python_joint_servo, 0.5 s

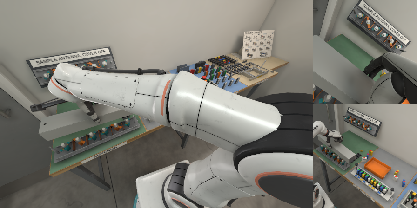R joints -44 -14 116 -45 57 34, 459 293 187, 4 0 -100, 99 15 4, 78, tips 22 17 177, 34 117 178, 9 117 178, -14 61 79, -31 59 72. Torso joints 394. Base. Camera 17 131 611, 67 -23 -71, -32 -95 0
arm.servo_j([-0.771, -0.248, 2.017, -0.786, 1.000, 0.591])
arm.gripper.move(0.078)
arm.move_thumb(0.022, 0.017, 0.177)
arm.move_index(0.034, 0.117, 0.178)
arm.move_middle(0.009, 0.117, 0.178)
arm.move_ring(-0.014, 0.061, 0.079)
arm.move_little(-0.031, 0.059, 0.072)
torso.move(0.394)
base.move(0.000, 0.000, 0.000)

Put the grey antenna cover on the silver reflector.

arm.servo_j([-0.900, -0.198, 2.148, -0.893, 0.892, 0.890])
arm.gripper.move(0.063)
arm.move_thumb(0.023, 0.043, 0.174)
arm.move_index(0.033, 0.104, 0.177)
arm.move_middle(0.009, 0.104, 0.175)
arm.move_ring(-0.014, 0.062, 0.079)
arm.move_little(-0.030, 0.059, 0.072)
